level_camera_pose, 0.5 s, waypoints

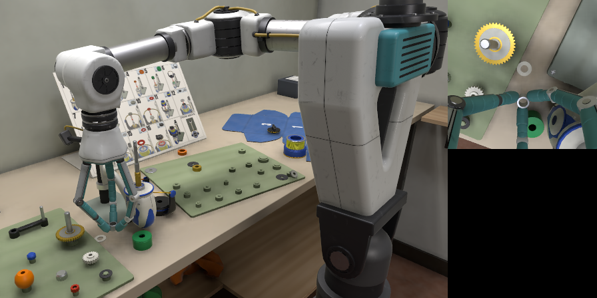R -214 439 653, 0 100 0, 77 0 64, 12, tips 0 -12 199, 12 7 199, -11 6 199. Camera 486, 0 39 92, 100 -1 0
R446610413500600500577500564012t500500500i500500500m500500500

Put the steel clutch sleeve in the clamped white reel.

R447580414500600499577501564000t500507498i490496497m509494497
